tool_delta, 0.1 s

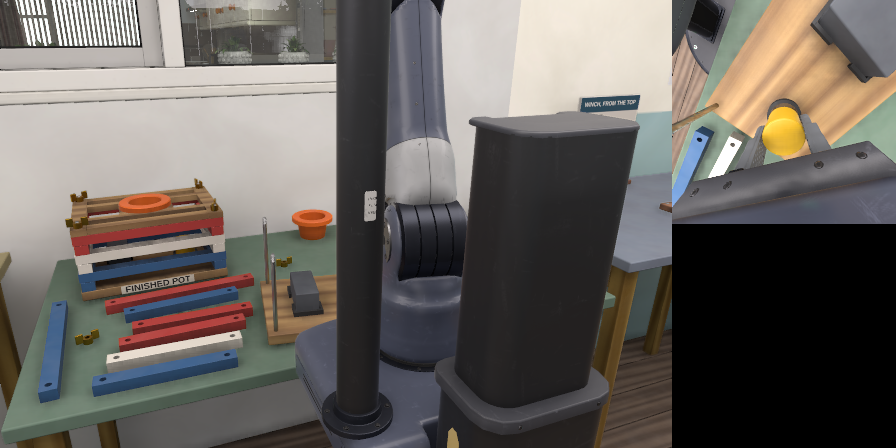R 84 461 987, -1 100 0, -93 -1 36, 48. Base. Camera 549, 0 34 94, 100 0 0

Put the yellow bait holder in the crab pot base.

R497500512500499500496 B500500500
